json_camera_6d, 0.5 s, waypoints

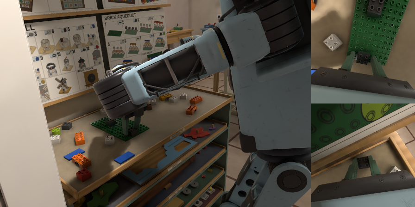R 20 -105 1478, -26 62 74, 83 -25 50, 31. L -93 97 993, -9 87 48, 67 -31 67, 47. Base. Camera 1305, -5 -92 -38
{"right": {"position": [0.020, -0.105, 1.478], "rotation": [-0.495, -0.746, 0.444, 0.829, -0.253, 0.499], "gripper": 0.031}, "left": {"position": [-0.093, 0.097, 0.993], "rotation": [-0.733, -0.385, 0.561, 0.675, -0.305, 0.672], "gripper": 0.047}, "base": [0.000, 0.000, 0.000]}

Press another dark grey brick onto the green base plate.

{"right": {"position": [0.014, -0.123, 1.450], "rotation": [-0.495, -0.746, 0.445, 0.829, -0.253, 0.498], "gripper": 0.000}, "left": {"position": [-0.089, 0.068, 0.970], "rotation": [-0.735, -0.368, 0.570, 0.674, -0.306, 0.672], "gripper": 0.047}, "base": [0.000, 0.000, 0.000]}
